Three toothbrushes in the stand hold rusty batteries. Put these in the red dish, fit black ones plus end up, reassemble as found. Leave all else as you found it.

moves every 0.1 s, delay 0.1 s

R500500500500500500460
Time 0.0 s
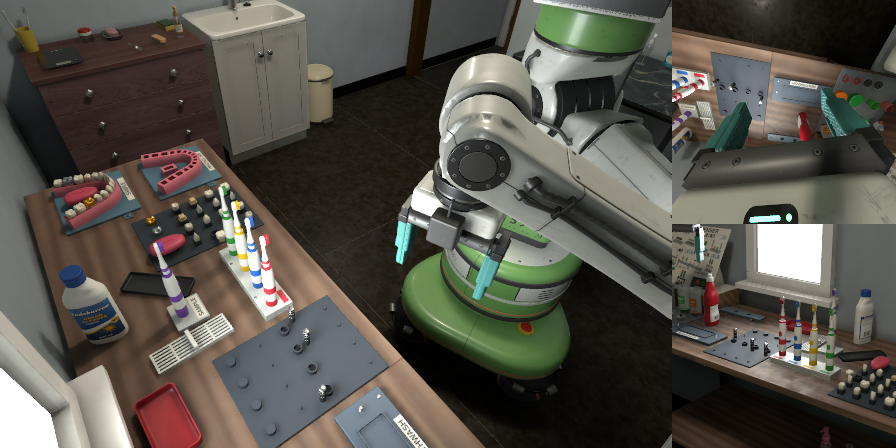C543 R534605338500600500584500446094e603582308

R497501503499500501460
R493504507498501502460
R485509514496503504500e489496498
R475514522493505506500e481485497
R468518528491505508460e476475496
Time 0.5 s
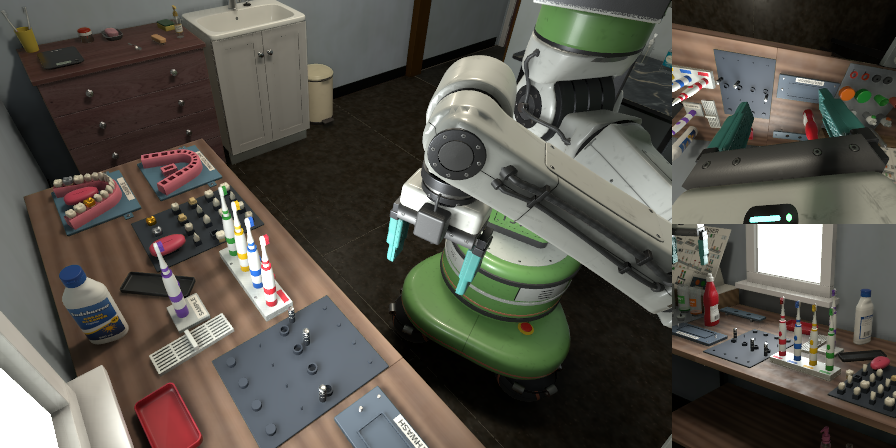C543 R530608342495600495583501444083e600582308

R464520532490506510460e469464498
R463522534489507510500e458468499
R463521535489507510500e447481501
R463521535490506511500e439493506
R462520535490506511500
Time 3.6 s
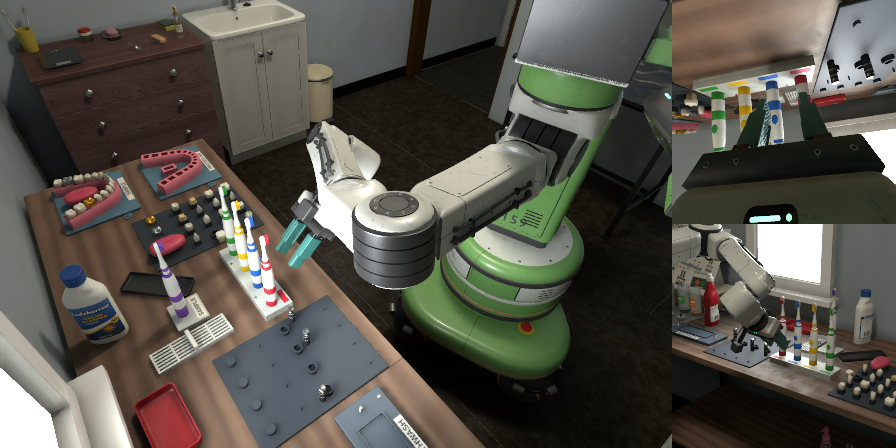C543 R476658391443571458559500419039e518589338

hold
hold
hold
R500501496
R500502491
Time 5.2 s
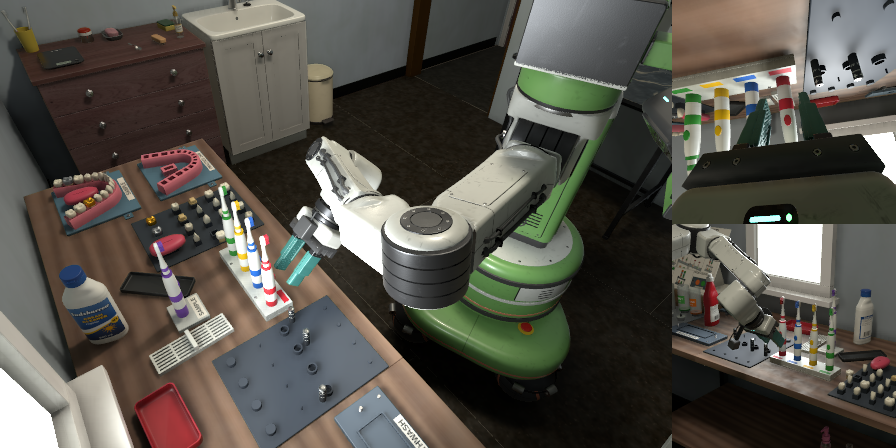C543 R476659382443571458559500419039e526588330

R487499490
R483499487e506495496
R484499488
R488499491
R492499494
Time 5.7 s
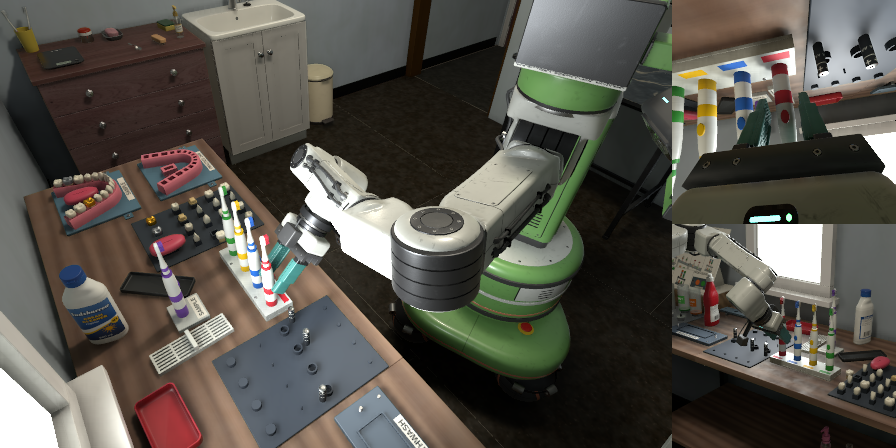C543 R469659376443571458559500419039e528587328

R495500496
hold
hold
R500500500500500500461
hold
hold
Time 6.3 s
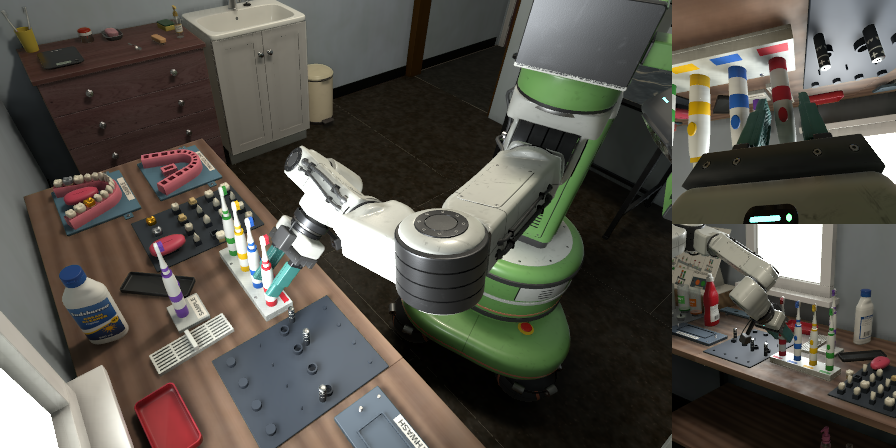C543 R467659375443571458559500419039e529587328

hold
hold
hold
hold
R500498500
R501497500502500501500
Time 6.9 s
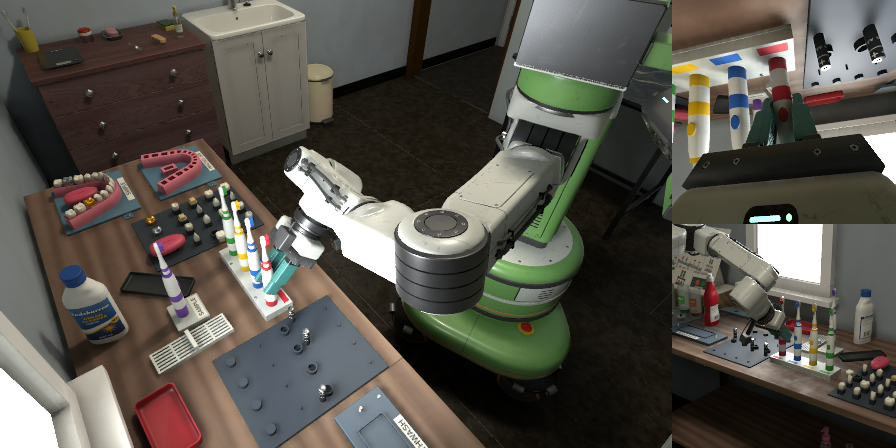C543 R467659375443571458559500419024e529587328

R502498498505500504500
R503501496508500506500
R504502495509500507500e522507485
R505502495509500506500e523507485
R504501496505500504500e514503491
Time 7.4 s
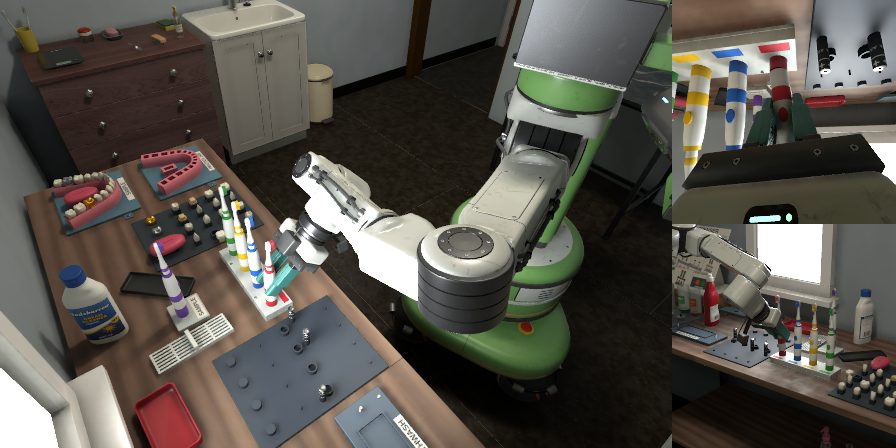C543 R468659374437570466558513420024e536589322

Re505501497
R501497499
R500492499499499498500
R498489502495499495500
R496489505491500493500
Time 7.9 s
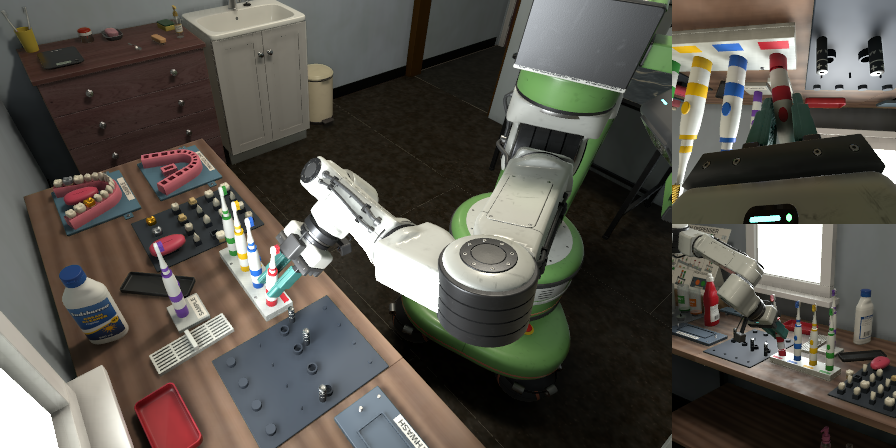C543 R469657373435569469558519421024e540589320

R495490506490500493500e476483517
R497492505491500494500e480485515
R498495503495500496500e488491510
R500499501498500498500
hold
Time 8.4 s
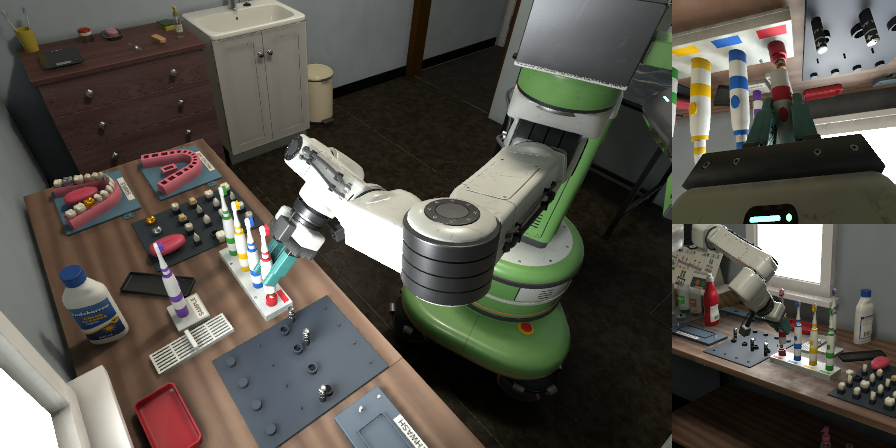C543 R467653375443571459559501419024e531582327

hold
R505499504
R511499508
R517500512
R519500512
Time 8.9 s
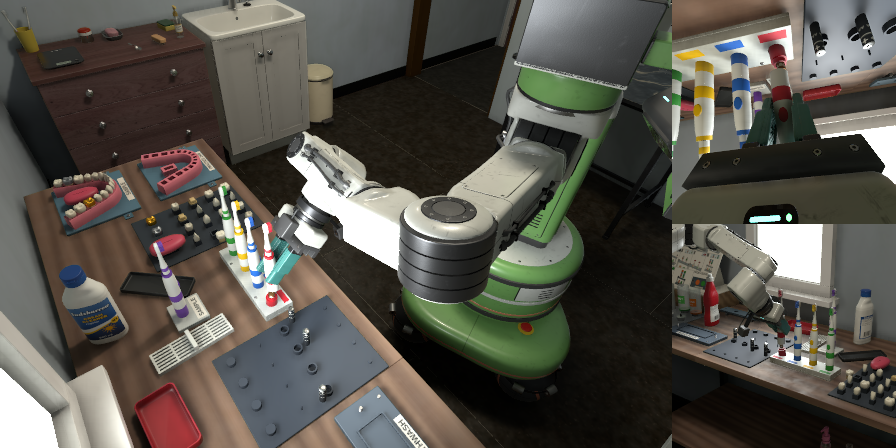C543 R469653376443571458559500419024e530582328

R514500504500501500500e501498500
R505501492500503500500e511495493
R495503477500505500500e525494483
R488503464500506500500e536493477
R485503455500507500500e542493477
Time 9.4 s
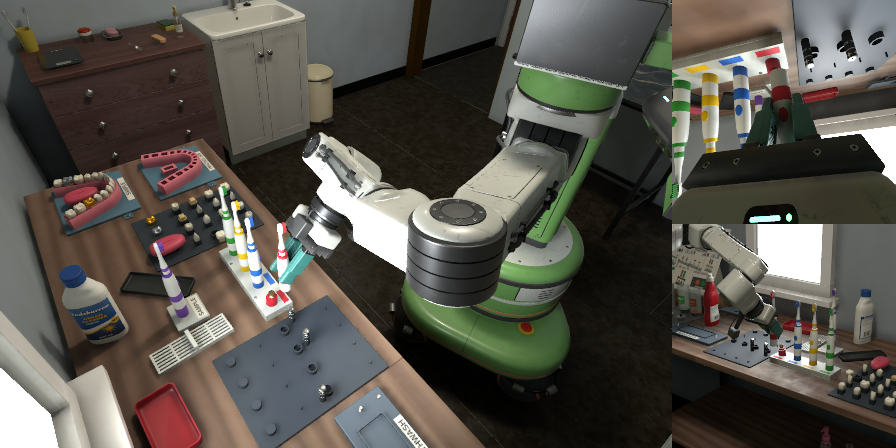C543 R474654375441571460556500417024e534582325

R483504452500507500500e543493478
R483504451500508500500e539495483
R483504451500508500500e537495485
R484504453501508500500e530496490
R485504458501507501500e523498493
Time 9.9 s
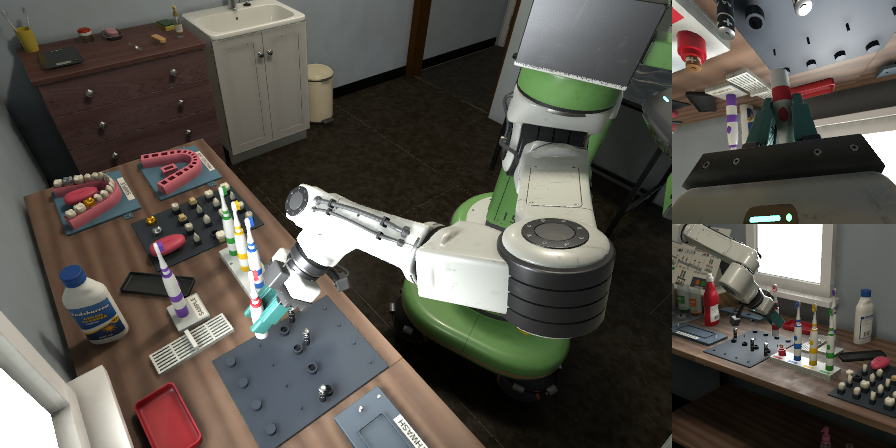C543 R465656350437571469544500410024e554578315

R488505468500505501500e513500496
R493509479500503500500
R496512489500502500500
R499512495
R500508499
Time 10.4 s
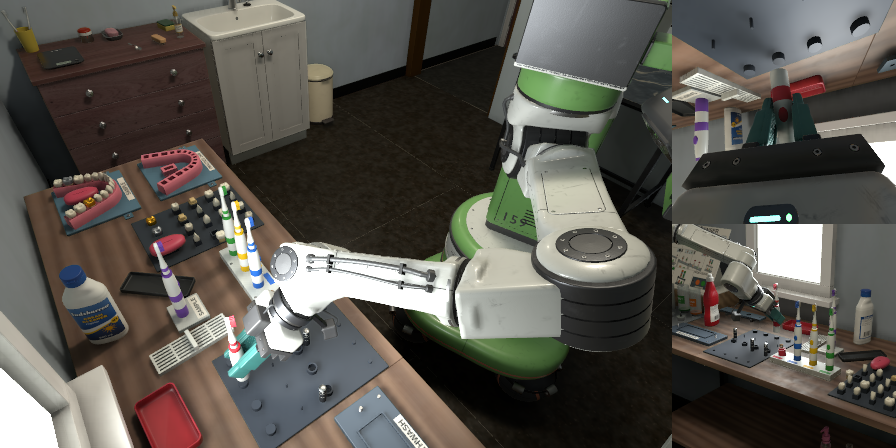C543 R459661334434571475536500407024e561580312

hold
hold
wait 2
R499501500
R499503500
R499505500
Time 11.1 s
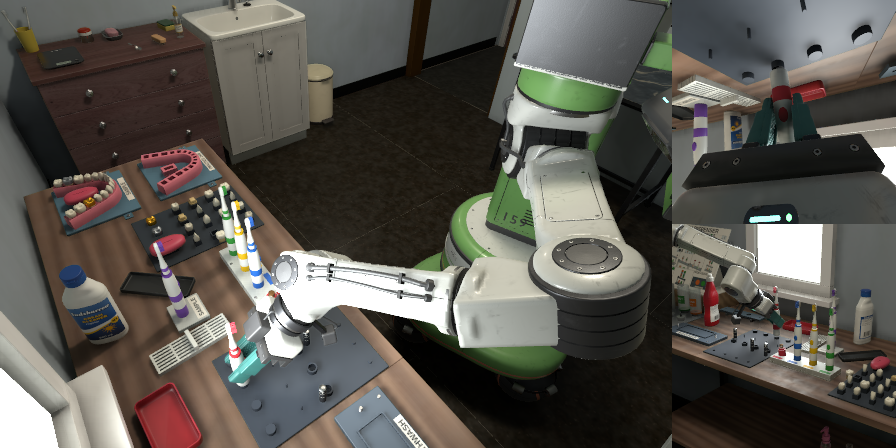C543 R459663334434571475536500407024e561582312

R500506500
R500507500
R501506500
hold
hold
